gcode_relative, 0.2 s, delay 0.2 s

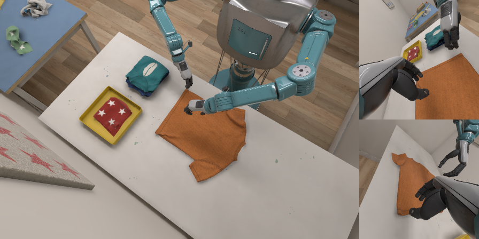R 435 -169 111, 6 4 -100, 54 84 6, 33, tips 15 22 124, 21 71 125, 4 70 125. L 577 -18 179, 0 0 -100, -36 93 0, 35, tips 15 -22 124, 21 -72 125, 4 -72 125. Base. Camera 935 183 1196, -26 -23 -94, -56 83 -5

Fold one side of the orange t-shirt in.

T1 G91 G1 X0.8 Y1.8 Z-5.5 A-0.1 B0.0 C-7.7 S32.7
T2 G91 G1 X0.0 Y0.0 Z0.0 A0.0 B0.0 C0.0 S35.7
